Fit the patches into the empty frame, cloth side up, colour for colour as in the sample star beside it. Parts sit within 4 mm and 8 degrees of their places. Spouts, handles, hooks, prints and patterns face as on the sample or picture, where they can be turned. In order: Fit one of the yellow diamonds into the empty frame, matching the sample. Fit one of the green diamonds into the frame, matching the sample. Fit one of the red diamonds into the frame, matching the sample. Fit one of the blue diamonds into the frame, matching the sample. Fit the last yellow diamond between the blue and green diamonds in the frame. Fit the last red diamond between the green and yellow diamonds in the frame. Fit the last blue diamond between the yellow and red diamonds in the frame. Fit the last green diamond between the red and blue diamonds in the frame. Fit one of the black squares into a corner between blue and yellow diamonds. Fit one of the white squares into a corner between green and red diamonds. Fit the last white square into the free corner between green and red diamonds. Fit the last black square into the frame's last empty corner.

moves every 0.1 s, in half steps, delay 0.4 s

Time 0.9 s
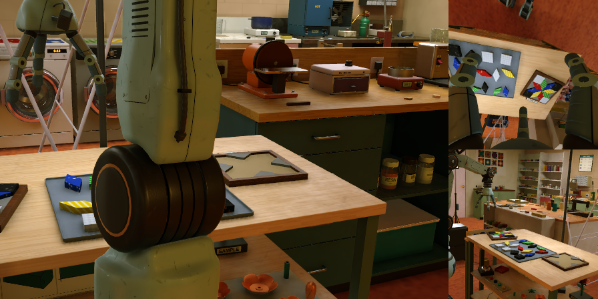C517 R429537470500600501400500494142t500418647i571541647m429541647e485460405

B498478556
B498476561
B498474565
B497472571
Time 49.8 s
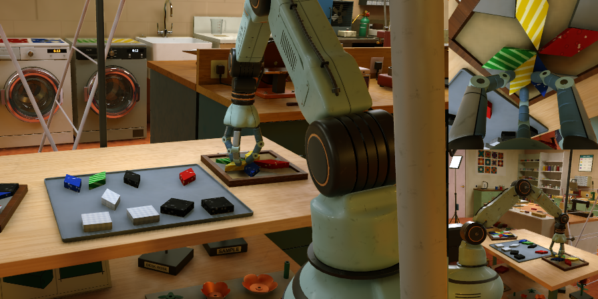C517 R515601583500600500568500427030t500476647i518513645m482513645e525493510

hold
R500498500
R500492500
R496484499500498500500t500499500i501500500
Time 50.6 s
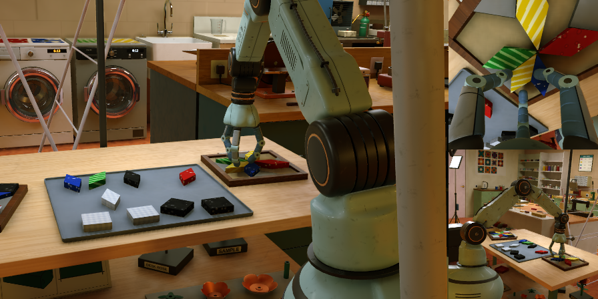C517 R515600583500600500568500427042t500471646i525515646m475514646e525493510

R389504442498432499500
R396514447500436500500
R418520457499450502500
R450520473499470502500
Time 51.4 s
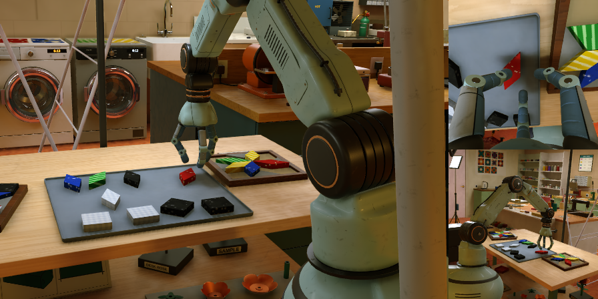C517 R486598568501600500598499479043t500470646i526515646m475514646e513489500

hold
R500504500
R499508497
R499512497
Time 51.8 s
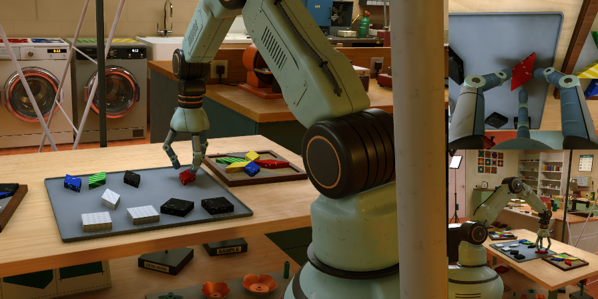C517 R483600567500600500599500486043t500470646i526515646m475514646e511490500

R498514499
R500512500
R500506500t500506500i495498500m504498500
R500502500t500512500i490495500m510495500
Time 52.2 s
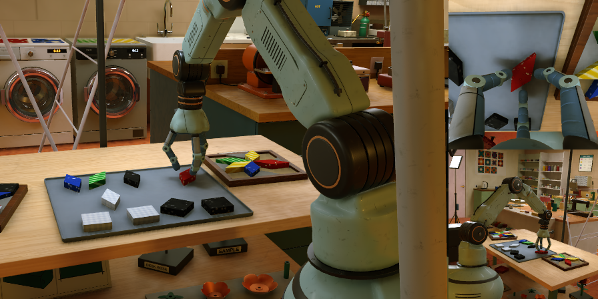C517 R483601566500600500599500486043t500470646i526515646m475514646e511491500

Rt500512500i490494500m510495500
Rt500501499i499499499m501499499
Rt500500498i496497497m504497497
Rt500502497i494496496m505496496
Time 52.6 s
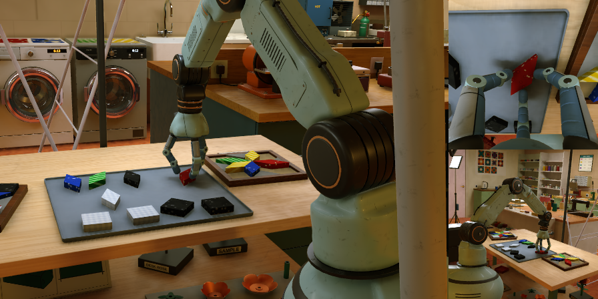C517 R483604566500600500599500486038t500473647i524514646m476514646e510492501

hold
hold
R500500500t500504499
R500492500
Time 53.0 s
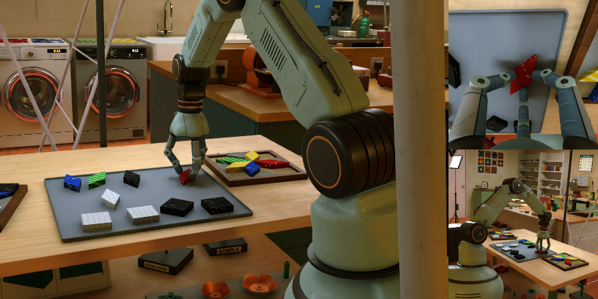C517 R483603566500600500599500486032t500477646i521513646m480513646e510492500

R500480500
R501464503
R506454507500496500500
R524454528500482500500
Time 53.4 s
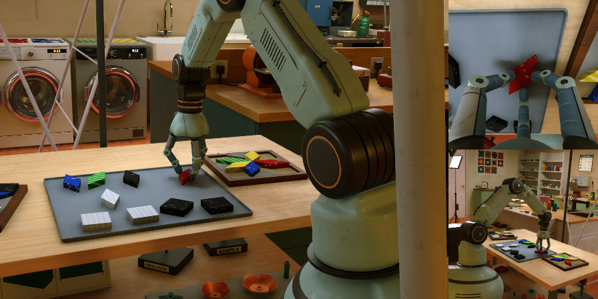C517 R483603566500600500599500486030t500476646i519513646m481513645e510492501

R545460553500464500500
R570476583498446499500
R588492603500432500500
R599508615500424500500
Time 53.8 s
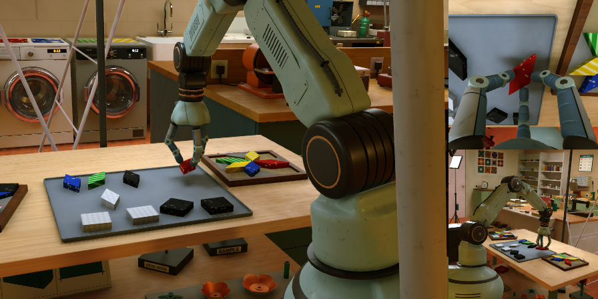C517 R484595568500600500599500489030t500475646i518512645m482512645e512489498

R594516609500426500500
R575522587500440500500
R556522563502456501500
R530518534502476501500
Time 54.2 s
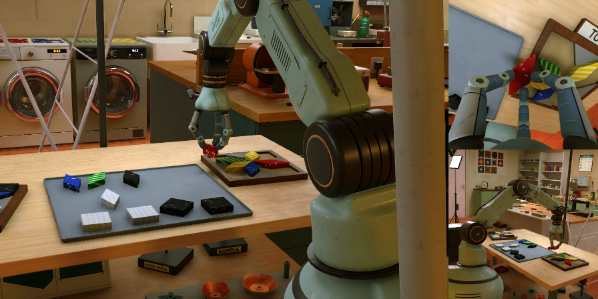C517 R500591587500600500595500532030t500475646i518512645m482512645e519493507

R510512512
R501506503
hold
hold
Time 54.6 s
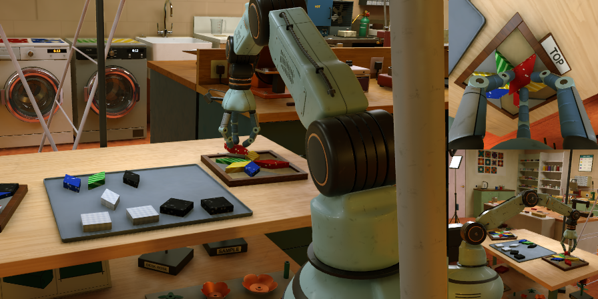C517 R515595604500600500575500567030t500475646i518512645m482512645e527508521

R498502499500498500500
R498504499
R498508499500498500500
R501510498
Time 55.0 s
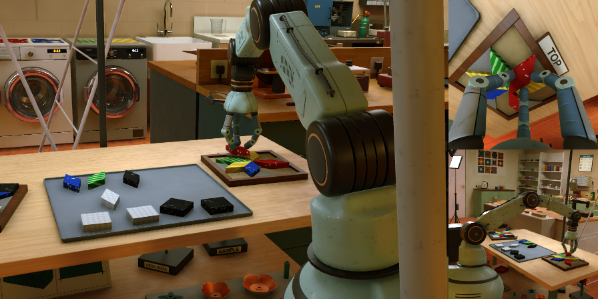C517 R516596605500600500574500568030t500475646i518512645m482512645e528510522

R503508497
R506506496
R504506495
R504506495
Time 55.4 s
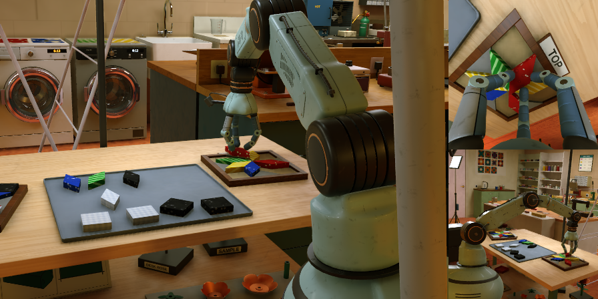C517 R515598605500600500573500569030t500475646i518512645m482512645e528510522

R501506496
R500506500
R499506502
R499506502
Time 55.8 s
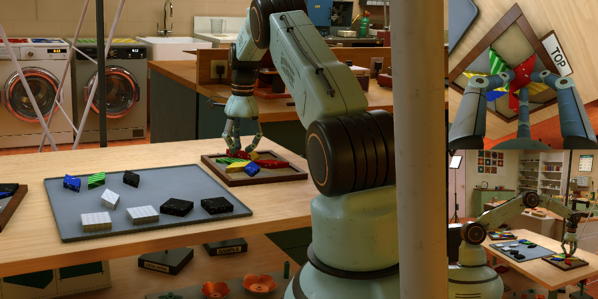C517 R516599604500600500573500569030t500475646i518512645m482512645e528510522

R500504500
R500502500
hold
hold
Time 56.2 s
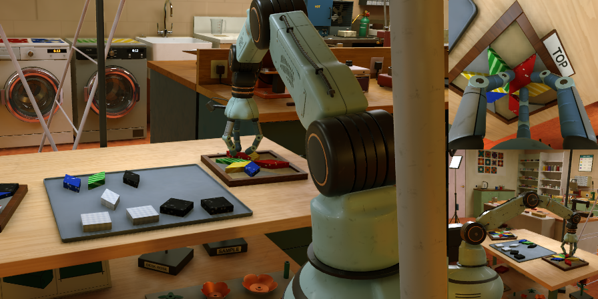C517 R516601604500600500573500569030t500475646i518512645m482512645e528510522

Ri498497499
Rt500503499i500498500m500498500
Rt500499500i504500501m496500501
Rt500496500i507502501m494502501
Rt500495500m494503501
Rm496502501
Rt500499500
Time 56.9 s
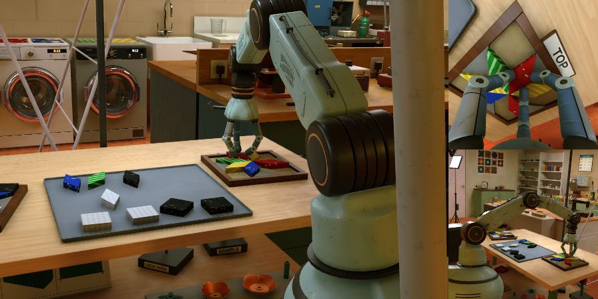C517 R516601604500600500573500569030t500475646i518512645m481512645e528510522

R500494500
R498488499t500499500i501501500m499501500
R493480495
R479474488
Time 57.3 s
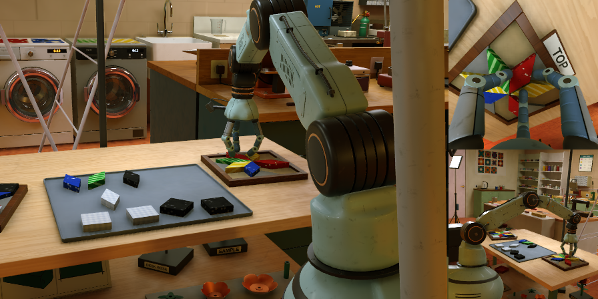C517 R516601604500600500573500569041t500471646i525514646m475514646e528510522

R448470473500502500500
R418470457500506500500
R393478442500508500500
R381486435500508500500
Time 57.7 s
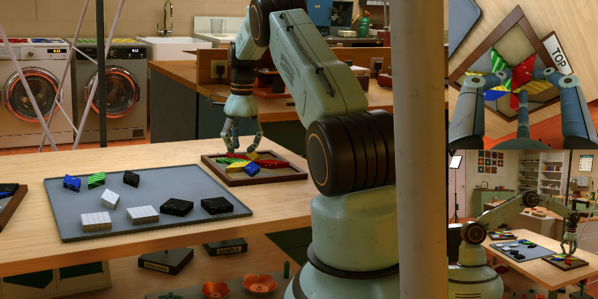C517 R514597602500600500573500569044t500470646i526515646m474515647e527508521

R377492434500506500500
R374498432498506499500
R374500432498508499500
R377502434500508500500
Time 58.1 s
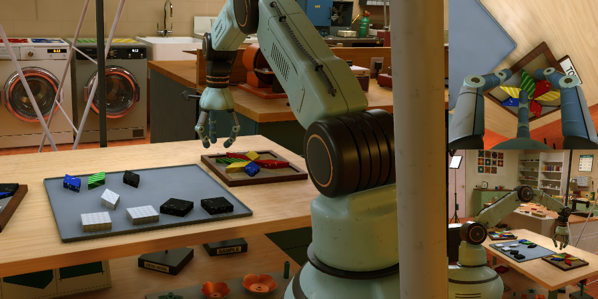C517 R496592593500600501576500565044t500470646i526515646m474515647e520502515

R375502433499508502500
R374504432499508502500
R375510433500508500500
R375516433500508500500
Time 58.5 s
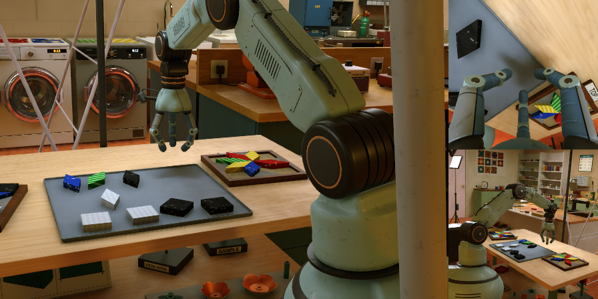C517 R468591578501600500579499561044t500470646i526515646m474515647e507500506

R379520434499506502500
R384524438499506502500
R407526451499506502500
R433526463
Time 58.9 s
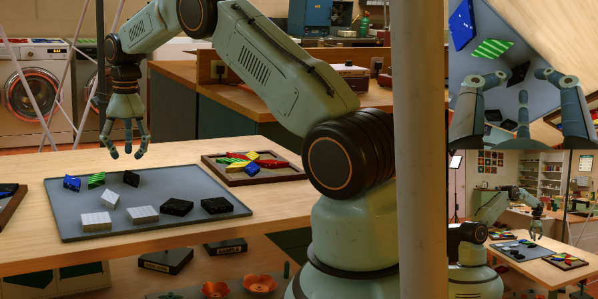C517 R441593563501600500583499556044t500470646i526515646m474515646e495504499

R464518481
R488510493502502501500
R497506501
hold
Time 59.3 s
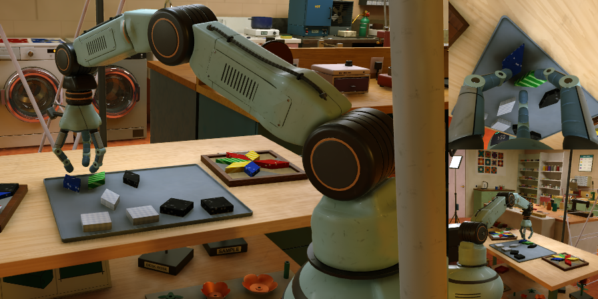C517 R418598550501600500585500552044t500470646i526515646m474515646e483516495

hold
hold
R499502497500498500500
R497506497
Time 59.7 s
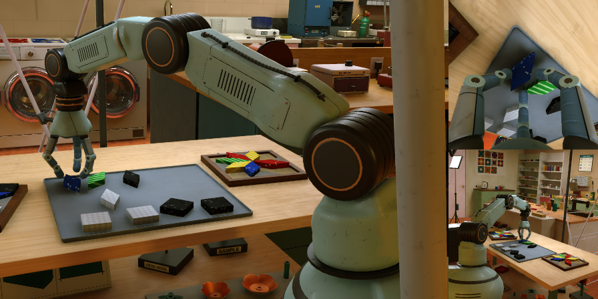C517 R415600549500600501586499552044t500470646i526515646m474515646e480520494

R498512499
R500514500
R500510500
R498506499t500505500i495497500m505497500
Rt500511500i490494500m510494500
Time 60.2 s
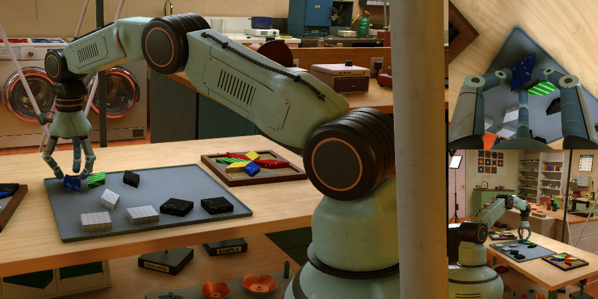C517 R415601548500600501585499552044t500470646i526515646m474515646e480520494

Rt500511500i490494500m510494500
Rt500498500m502498500
Rt500500499i497497497m504497497
R500504500t500503498i494496496m507496496
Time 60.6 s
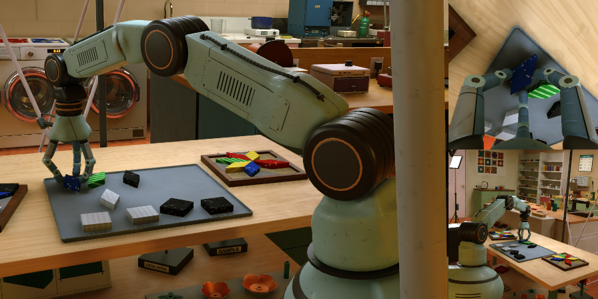C517 R415603548500600501585499552042t500471646i525515646m475515647e480521494

Rt500505498
hold
R500502500
R500496500
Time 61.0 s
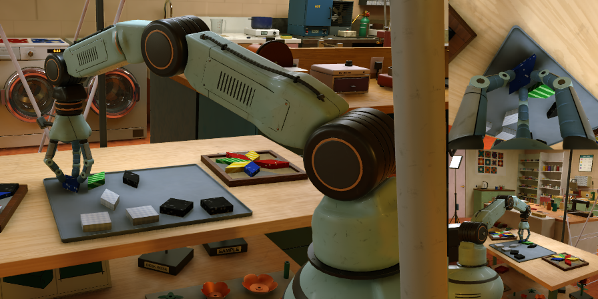C517 R415603549500600501585500552030t500475646i519512647m480512647e480521494

R500486500
R502472501
R509462503500502500500
R533456514498510499500
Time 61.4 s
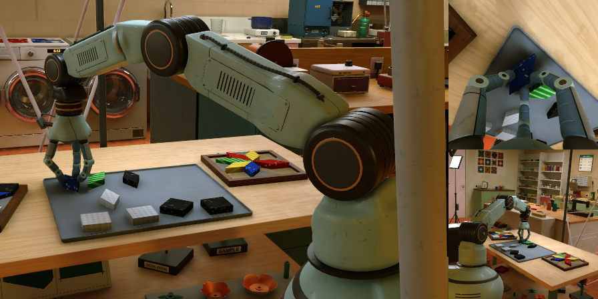C517 R415603548500600501585500552029t500475646i517512646m483513646e480521494

R562458529498520499500
R597466544500532500500
R623478554500540500500
R634490558500544500500
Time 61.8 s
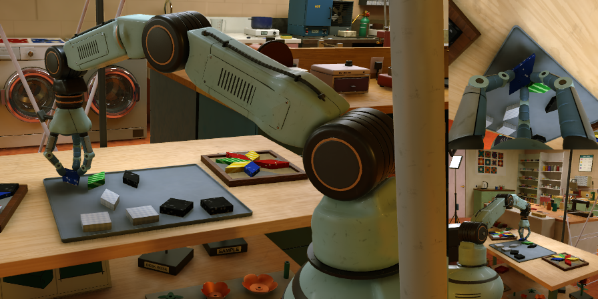C517 R415598549500600501585500552029t500475646i517512646m483513646e481518494

R638496559500546500500
R636500558501544498500
R636500560501544498500
R639500562501546498500
